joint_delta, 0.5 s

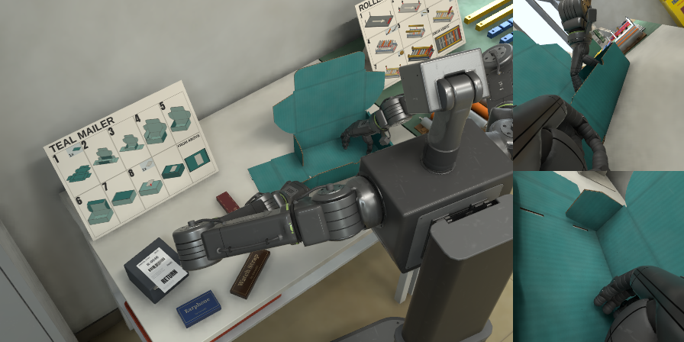R joints 86 41 -123 103 43 -26 51, 498 -105 24, 0 0 -100, 72 69 0, 57, tips 13 4 105, 17 74 106, 3 74 106, -11 74 102, -23 76 91. L joints 51 68 -97 119 19 -3 34, 381 133 26, 18 -33 -93, -45 81 -38, 0, tips 14 -35 91, 16 -42 91, 5 -38 54, -8 -35 48, -18 -35 44. Torso joints 791. Base. Camera -549 598 1391, 61 -22 -76, -39 -92 -5

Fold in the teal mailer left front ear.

R461487509464477515503499t500500500i500499500m500499500r500500500l500499500 L501451537437543480499500t504480485i504518484m500500500r500501501l500500500 B500500500
